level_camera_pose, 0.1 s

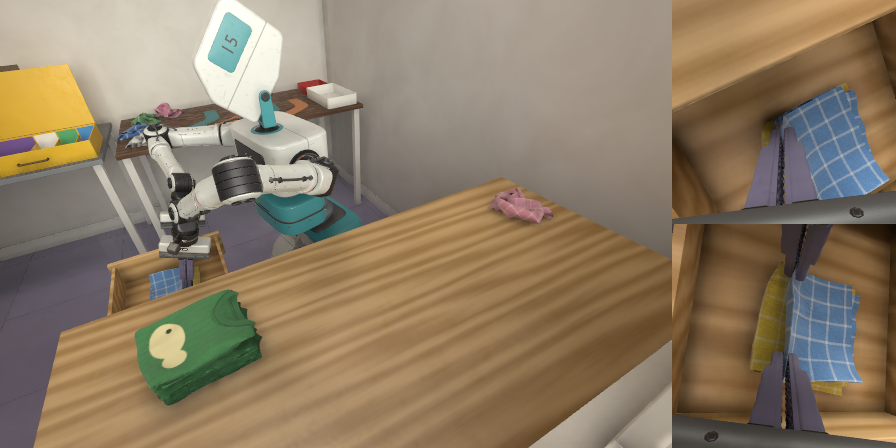R -540 704 804, -9 91 -41, -88 -26 -39, 5. L -494 707 696, -25 96 -10, -95 -26 -17, 3. Base. Camera 1450, -3 59 81, 100 6 0
R365676451491591459412474461005 L377677424475596490405474483003 B500500500

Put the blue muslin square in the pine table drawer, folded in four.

R367679452491591459412474461007 L379680425476597490405474483000
